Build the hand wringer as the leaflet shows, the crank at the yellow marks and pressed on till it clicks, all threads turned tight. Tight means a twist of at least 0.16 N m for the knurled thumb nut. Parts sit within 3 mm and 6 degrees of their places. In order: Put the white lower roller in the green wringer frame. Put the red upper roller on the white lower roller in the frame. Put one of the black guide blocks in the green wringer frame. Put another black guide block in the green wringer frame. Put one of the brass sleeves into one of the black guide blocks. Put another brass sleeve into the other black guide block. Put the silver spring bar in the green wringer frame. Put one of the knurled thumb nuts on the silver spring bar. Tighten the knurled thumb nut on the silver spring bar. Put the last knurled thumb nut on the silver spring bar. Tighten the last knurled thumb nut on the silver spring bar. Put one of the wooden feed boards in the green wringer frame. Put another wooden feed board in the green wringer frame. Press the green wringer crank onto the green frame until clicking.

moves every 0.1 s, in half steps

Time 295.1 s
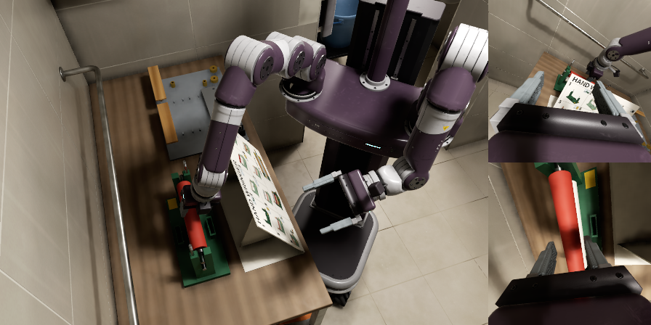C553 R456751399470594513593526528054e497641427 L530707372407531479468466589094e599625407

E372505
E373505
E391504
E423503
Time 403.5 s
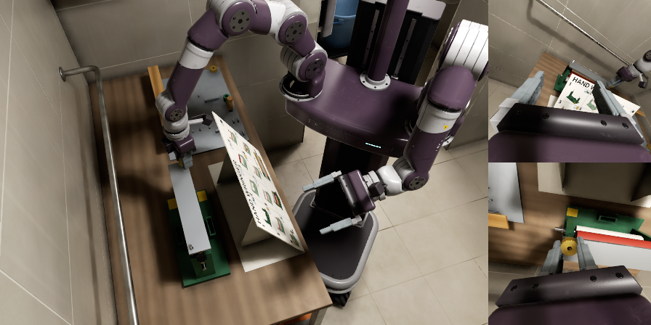C553 R447740432499600499551499414029e487630456 L530707372407531479468466589094e600626409

R502496506500608500500
R502496506500610498500
R504496506500610498500
R504496506500608500500
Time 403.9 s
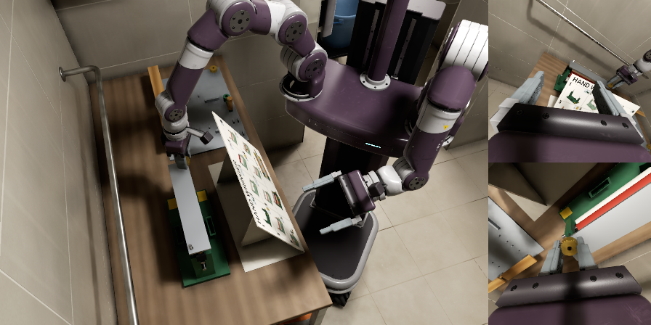C553 R447740432500600499475499403029e487630456 L530707372407532479468466589094e600626409

R504496506500608500500
R504496506500608500500
R504496506500608500500
R504496506500610500500
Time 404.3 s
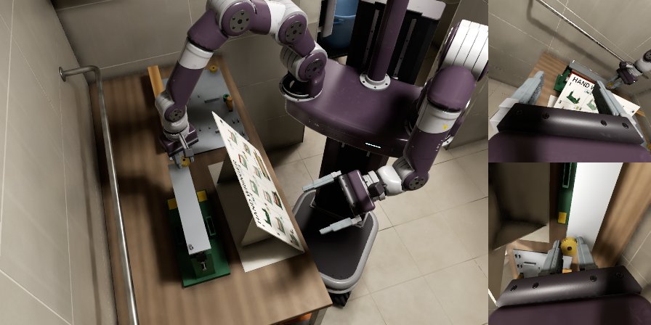C553 R447740432500600499414499449029e487630456 L530707372408532479468466589094e600626409

R504496506500610500500
R504496506500608500500
R504496506500608500500
R504496506500610500500
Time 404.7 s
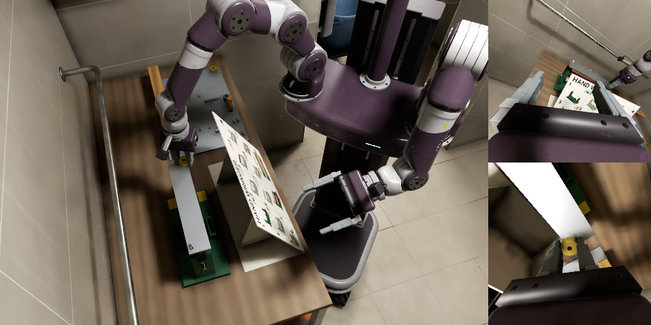C553 R447740432500600498403500524029e487630457 L530707372408532479468466589094e600626409

R502496506500608500500
R502494506500602500500
R504494506500566500500
hold
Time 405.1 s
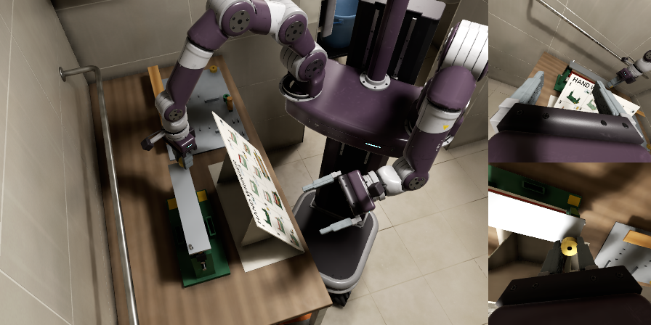C553 R447740432500600498432501574029e487630457 L530707372408532479468466589094e600626409

hold
hold
R504494506500500500512
hold
